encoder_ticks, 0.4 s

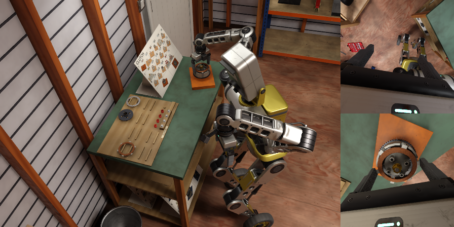R joints 70 137 -88 107 101 -75 38, 83 -601 110, 0 0 -100, -94 -34 0, 107. L joints 7 143 28 94 -30 109 -154, 283 287 466, 0 0 -100, 0 -100 0, 110. Torso joints 368. Base. Camera 573 967 1527, -10 -66 -75, -96 26 -10
2847,3611,1044,3265,3195,1195,2486,107,2124,3670,2368,3120,1701,3291,298,110,368,0,0,2048

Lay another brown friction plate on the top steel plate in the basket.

2850,3606,1027,3264,3188,1209,2487,106,2124,3670,2368,3120,1701,3291,298,110,368,0,0,2048
